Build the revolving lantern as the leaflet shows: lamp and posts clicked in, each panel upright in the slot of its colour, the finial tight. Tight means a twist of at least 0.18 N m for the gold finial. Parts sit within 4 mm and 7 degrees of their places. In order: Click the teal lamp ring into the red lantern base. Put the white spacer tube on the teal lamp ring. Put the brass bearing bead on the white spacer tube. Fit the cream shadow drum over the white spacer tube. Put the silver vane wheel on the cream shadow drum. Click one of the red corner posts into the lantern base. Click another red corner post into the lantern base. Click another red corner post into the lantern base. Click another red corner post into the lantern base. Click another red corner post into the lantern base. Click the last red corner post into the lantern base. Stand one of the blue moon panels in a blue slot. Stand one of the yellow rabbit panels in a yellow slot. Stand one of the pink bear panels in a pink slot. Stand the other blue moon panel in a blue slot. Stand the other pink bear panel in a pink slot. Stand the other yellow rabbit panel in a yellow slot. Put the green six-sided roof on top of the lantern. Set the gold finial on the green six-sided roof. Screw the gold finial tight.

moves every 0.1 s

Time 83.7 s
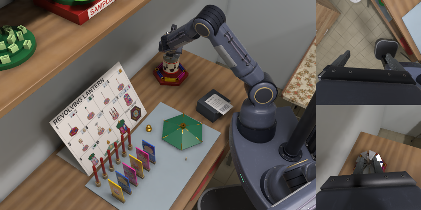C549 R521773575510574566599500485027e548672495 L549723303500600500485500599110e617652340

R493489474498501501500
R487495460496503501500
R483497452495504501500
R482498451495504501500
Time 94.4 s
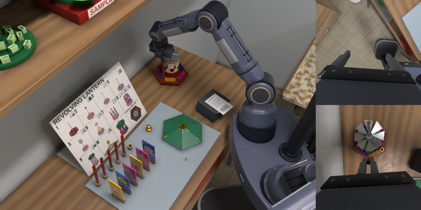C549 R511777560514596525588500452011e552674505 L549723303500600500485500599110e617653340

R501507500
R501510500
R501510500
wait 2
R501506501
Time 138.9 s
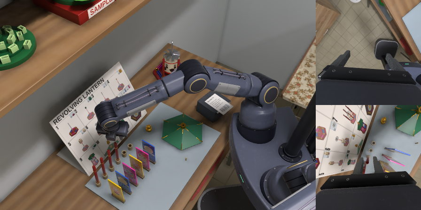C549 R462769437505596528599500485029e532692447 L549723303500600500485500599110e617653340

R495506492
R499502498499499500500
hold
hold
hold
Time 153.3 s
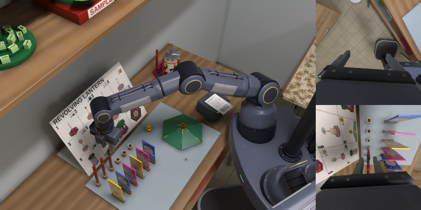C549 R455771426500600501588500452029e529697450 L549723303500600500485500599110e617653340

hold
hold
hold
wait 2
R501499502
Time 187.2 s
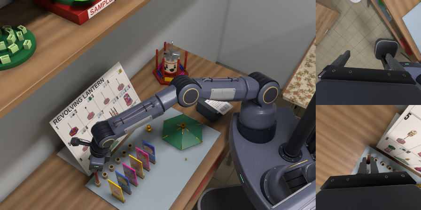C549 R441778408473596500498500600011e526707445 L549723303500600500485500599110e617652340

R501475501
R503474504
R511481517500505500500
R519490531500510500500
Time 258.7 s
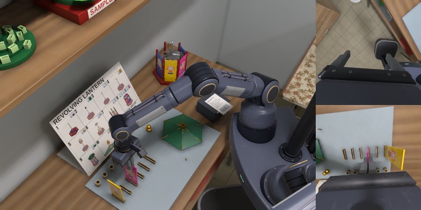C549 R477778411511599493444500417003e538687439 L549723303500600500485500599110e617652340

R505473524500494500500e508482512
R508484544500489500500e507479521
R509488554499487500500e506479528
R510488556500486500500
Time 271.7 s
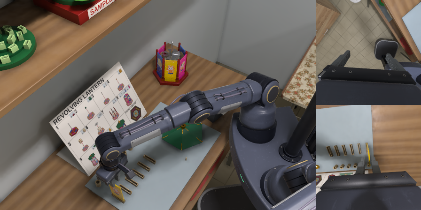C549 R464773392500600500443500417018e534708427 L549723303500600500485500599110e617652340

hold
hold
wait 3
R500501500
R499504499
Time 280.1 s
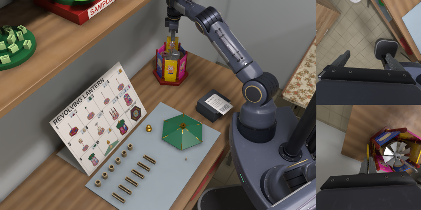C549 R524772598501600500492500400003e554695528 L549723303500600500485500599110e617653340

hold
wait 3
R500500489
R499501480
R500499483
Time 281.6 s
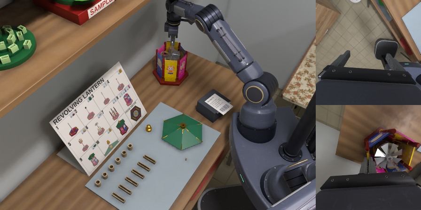C549 R523775590501600500492500400003e553689523 L549723303500600500485500599110e617653340

R501505499
hold
hold
hold
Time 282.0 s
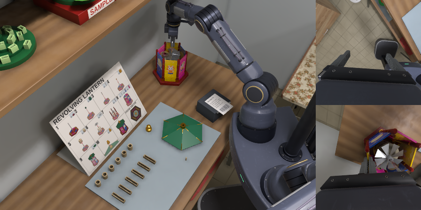C549 R523776590501600500492500400003e552689524 L549723303500600500485500599110e617653340

R501504500
R501508500500500501510
R501506499
hold
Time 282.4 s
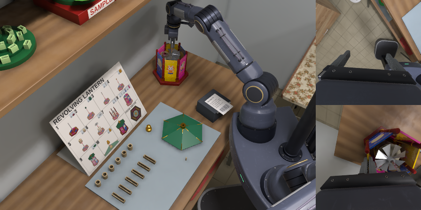C549 R523779591500600500492500400003e552690524 L549723303500600500485500599110e617653340

hold
hold
R501499500
hold
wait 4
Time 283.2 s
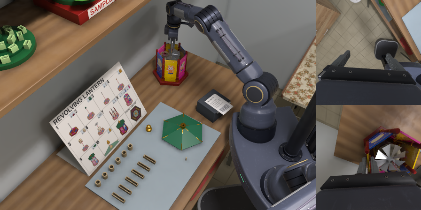C549 R523779590500600500492500400013e552690524 L549723303500600500485500599110e617653340

R501487500
R503475498
R512467489500502500500
R522465477500503500527
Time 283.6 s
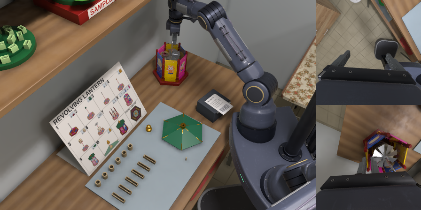C549 R526768588500600500490500401013e555684521 L549723303500600500485500599110e617653340

R524469466500503500500
R522477458500504499500
R516488452500504499500
R510498449500504500500e519472471
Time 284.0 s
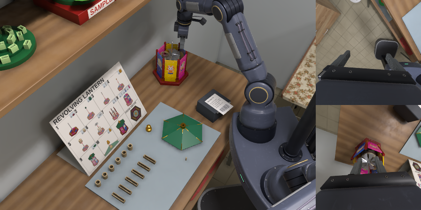C549 R534761569500600501484501401040e565666509 L549723303500600500485500599110e617653340

R504507449499504500500
R501512449499503500500
R500515451500503500500
R499517449500503500500
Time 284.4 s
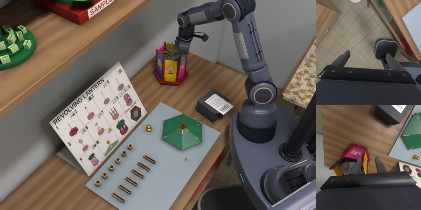C549 R534766547500600501479500402040e571659500 L549723303500600500485500599110e617653340

R498516451500503499500
R498516451499503500500
R498516450499503500500
R498516451500503500500
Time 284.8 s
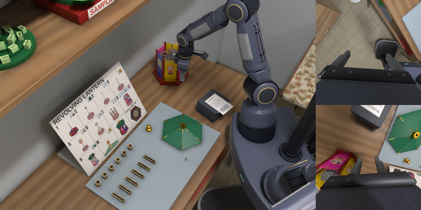C549 R533774525500600500475500403040e573656494 L549723303500600500485500599110e617653340

R498517450500503500500e491498483
R498517450499503500500e488499481
R499517451499503500500
R499517451500503500500
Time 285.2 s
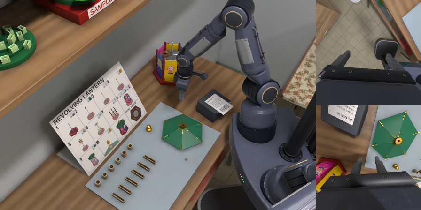C549 R532782503500600500470500405040e568656486 L549723303500600500485500599110e617653340

R500517452500503501500
R501518452499503501500
R501519453499502500500
R502518457499502500500
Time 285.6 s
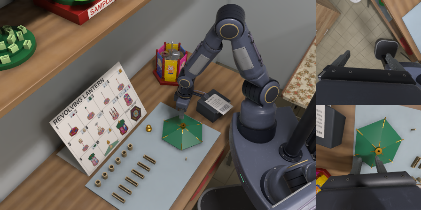C549 R532790483500600500466501406040e561658475 L549723303500600500485500599110e617653340

R502514468499502500500
R503510479
R502505490
R501501497
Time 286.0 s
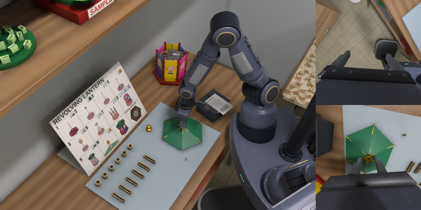C549 R533794475500600500465500406040e556661469 L549723303500600500485500599110e617653340

hold
hold
hold
hold
R500500502
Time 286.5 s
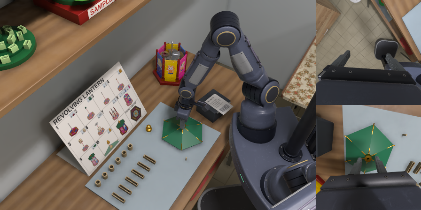C549 R532794475500600500465500406040e556661469 L549723303500600500485500599110e617653340

hold
hold
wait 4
R501506500
R501512500
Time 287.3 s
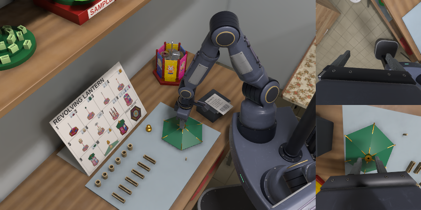C549 R532795475500600500465500406040e555662469 L549723303500600500485500599110e617653340

R501513500
R501510501
R501505501
hold
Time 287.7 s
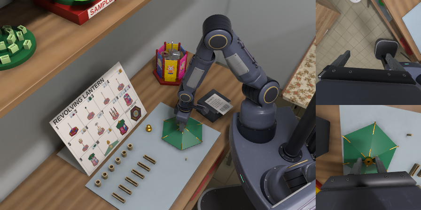C549 R532799475500600500465500406040e551665470 L549723303500600500485500599110e617653340

hold
R501500500500500500460
hold
hold
hold
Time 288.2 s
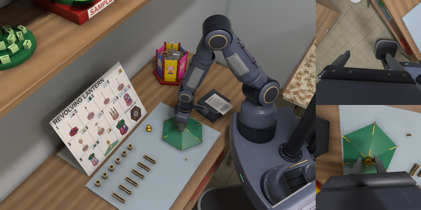C549 R532799475500600500465500406032e551665470 L549723303500600500485500599110e617653340

hold
hold
hold
hold
R501489501
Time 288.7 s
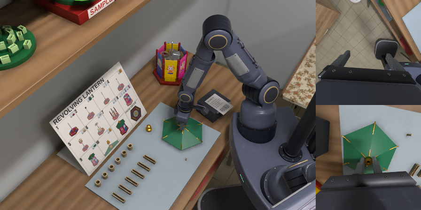C549 R532799475500600500465500406023e551665470 L549723303500600500485500599110e617653340

R500478503
R493471516500503501500
R486470531500506500500
R482469538500508500500
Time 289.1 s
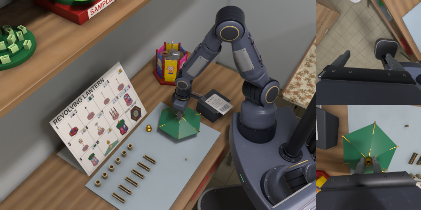C549 R528787484500600499460499408023e560658473 L549723303500600500485500599110e617653340

R481469538501508500500
R481469537501508500500
R481469537500508500500
R481469537500508500500e504498507
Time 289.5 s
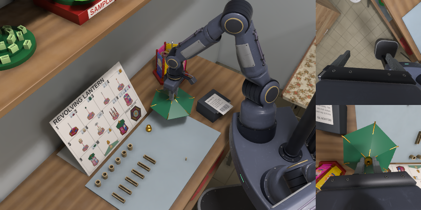C549 R519773500500600500449500414023e566656478 L549723303500600500485500599110e617653340

R481468538500508500500
R481469537500508500500
R482469536501508500500
R482469536501508500500
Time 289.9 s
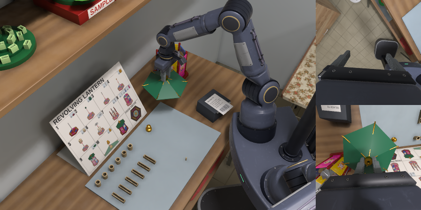C549 R512761514500600500440500420023e566656481 L549723303500600500485500599110e617652340

R481468537500508500500
R481470538500508500500
R482472538500508501500
R483474539500508501500
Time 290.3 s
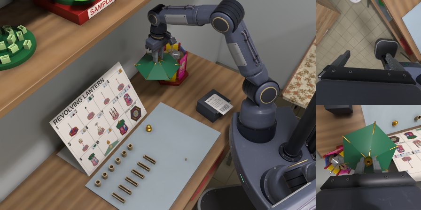C549 R502747532500600499429500429023e560660486 L549723303500600500485500599110e617652340

R486478539500508500500
R490485533500506500500
R494493524501504501500
R498498512501502501500
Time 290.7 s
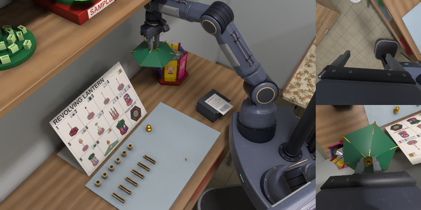C549 R498742545500600500424500435023e553666491 L549723303500600500485500599110e617652340

hold
hold
hold
hold
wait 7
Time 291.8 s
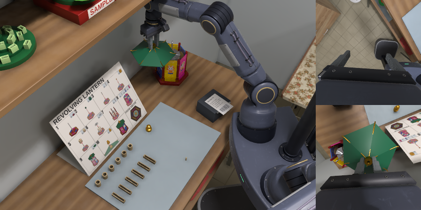C549 R498742545500600500424500435023e553666492 L549723303500600500485500599110e617652340

R511499510
R520499522
R526499531500501500500e503503512
R529500535
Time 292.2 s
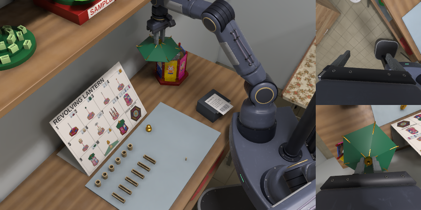C549 R506742555500600500423500436023e555666495 L549723303500600500485500599110e617653340

R531500537
R530500535
R531500536
R528501532
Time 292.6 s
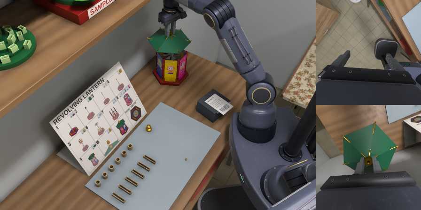C549 R519742571500600500423500436023e557668503 L549723303500600500485500599110e617653340

R518510520
R506520506
R501521500
R501517499
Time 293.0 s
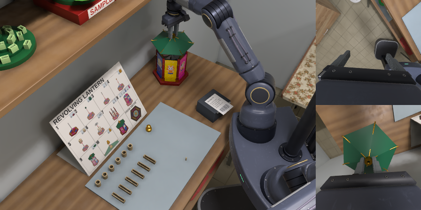C549 R522750574500600500423500436023e556671506 L549723303500600500485500599110e617653340

R501510499500501500500
R501507499
R501509499
R501511499
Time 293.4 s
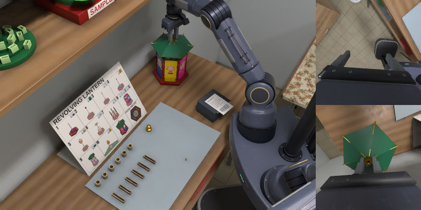C549 R521755574500600500423500437023e555672507 L549723303500600500485500599110e617653340

R501511500
R502510500
hold
hold
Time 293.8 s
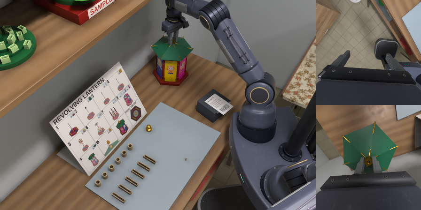C549 R522758574500600500423500437023e554674508 L549723303500600500485500599110e617653340

R501499499
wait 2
R501500500500498500500
R501502500500497500500
R501504500
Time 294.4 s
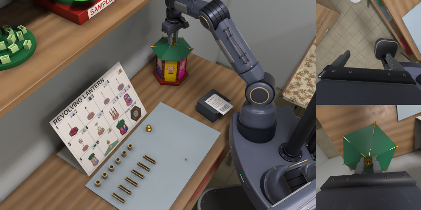C549 R522759574501600500424500435023e554674508 L549723303500600500485500599110e617653340

R501505499
R501506499
R501506499
hold
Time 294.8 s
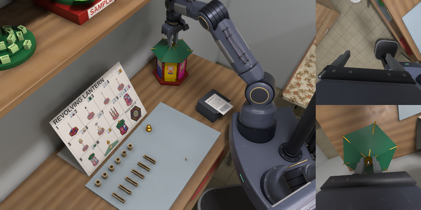C549 R522762574500600500424500435023e553675508 L549723303500600500485500599110e617653340

hold
R501500500500500500510
hold
hold
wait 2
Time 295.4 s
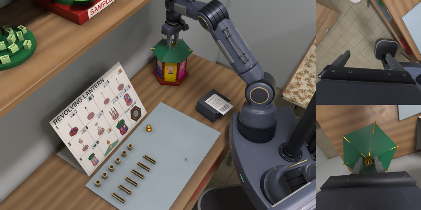C549 R522762574501600500424500435033e553675508 L549723303500600500485500599110e617653340

hold
R501491499
R503485497500498500500
R514487484500492500500e512482488
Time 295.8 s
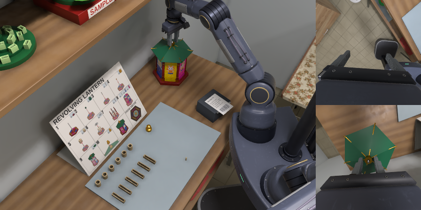C549 R523759573501600500426501432033e554673508 L549723303500600500485500599110e617653340

R524493470500486500511e522472481
R522499463500483500500e526472481
R514505460500482500500e524478483
R503510459500482500500e517485486
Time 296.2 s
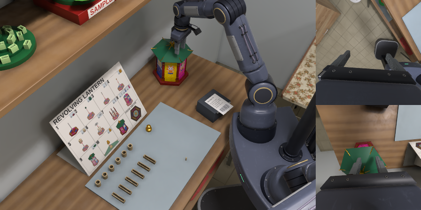C549 R530759559500600500443500418043e564662500 L549723303500600500485500599110e617653340

R494513460500482500500e509490488
R490513466499485500500
R488514471499488500500
R484516469500487500500
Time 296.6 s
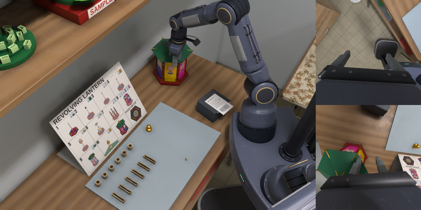C549 R525766542500600500465500406044e566659496 L549723303500600500485500599110e617652340

R481519462500485500500
R479521458500483500500
R478523457500482500500
R479522457500483500500
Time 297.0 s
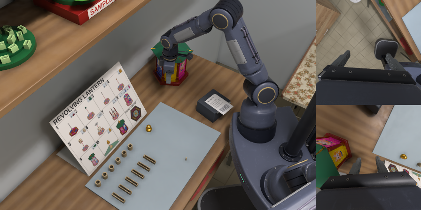C549 R515776524501600500491500400044e560661491 L549723303500600500485500599110e617652340

R480521459500483500500
R484519464499485500500
R487516470499488501500
R486516469500488501500
